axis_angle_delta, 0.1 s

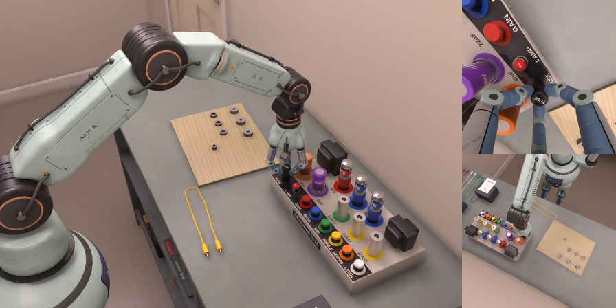R 607 -3 90, -1 -1 -100, -39 92 -1, 20, tips 0 -17 146, 16 9 147, -16 9 147. Base. Camera 84 -777 951, 32 68 -66, 89 -46 -4

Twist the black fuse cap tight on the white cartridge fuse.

position: -0.1 0.0 0.1; rotation: 0.00 0.00 -1.00 21.0; gripper: 0.5; thumb: 0.0 0.9 -0.4; index: -1.4 -0.7 -0.7; middle: 1.4 -0.7 -0.7
base: 0.0 0.0 0.0
